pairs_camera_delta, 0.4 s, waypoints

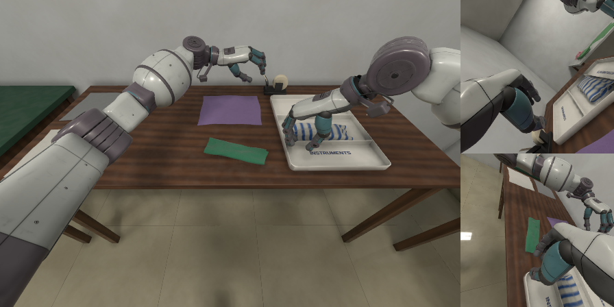R 208 -33 517, 6 70 71, -82 -37 44, 29, tips 21 33 153, 29 83 155, 6 83 154. L 101 -327 727, 65 26 71, -76 35 56, 40, tips 22 -27 154, 30 -88 155, 6 -89 155. Base. Head 0 49. Camera 1323, 0 -67 -75

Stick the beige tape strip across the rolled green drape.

R: position x=+0 y=-2 z=+6 rotation rx=-0.5 ry=+0.0 rz=+0.0 grip=+1 thumb thumb_x=+0 thumb_y=+0 thumb_z=+0 index index_x=+0 index_y=+0 index_z=+0 middle middle_x=+0 middle_y=+1 middle_z=+0 | L: position x=+0 y=+0 z=+8 rotation rx=-0.4 ry=+0.1 rz=+0.1 grip=-1 thumb thumb_x=+0 thumb_y=+1 thumb_z=+0 index index_x=+0 index_y=+0 index_z=+0 middle middle_x=+0 middle_y=+0 middle_z=+0 | base forward=+100 left=+0 turn_left=+0.1 | head pan=+0.1 tilt=+0.0
